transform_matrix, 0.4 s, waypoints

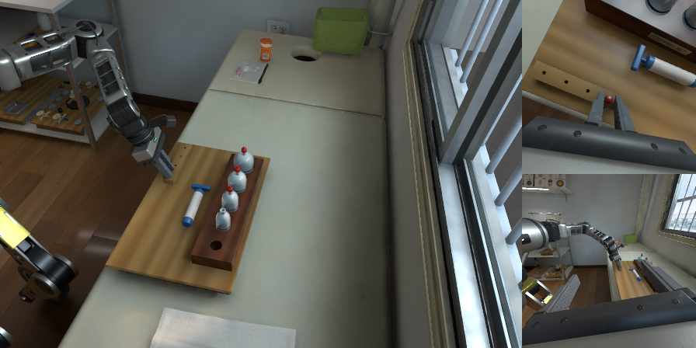R 423 -90 980, -17 98 -7, 95 18 25, 110. L 429 396 738, 39 18 -90, 42 -91 0, 18. Base. Camera 973 -232 1510, -28 66 -69, 90 43 5
right matrix: -0.256 0.952 -0.165 0.423 0.025 0.178 0.984 -0.090 0.966 0.248 -0.069 0.980; gripper: 0.110
left matrix: 0.822 0.418 0.388 0.429 0.379 -0.909 0.176 0.396 0.426 0.003 -0.905 0.738; gripper: 0.018
base: 0.000 0.000 0.000

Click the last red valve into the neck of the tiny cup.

left matrix: 0.821 0.417 0.388 0.429 0.379 -0.909 0.175 0.395 0.426 0.003 -0.905 0.747; gripper: 0.000
